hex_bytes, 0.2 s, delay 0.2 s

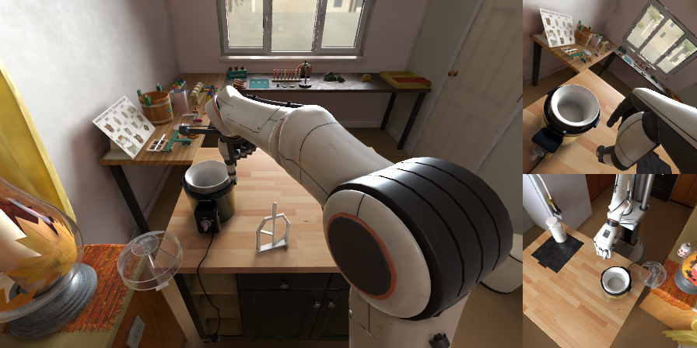R -91 461 626, 0 100 2, -2 -2 100, 28, tips 21 30 177, 22 97 179, 9 62 106, -14 57 94, -30 56 85. Base. Head 0 38. Camera 1663, 0 62 79, 100 0 0

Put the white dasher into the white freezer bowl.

71E7638027F47EF85FDB98007E98017F781B80980180B80C8018007F0800800800800800800800800
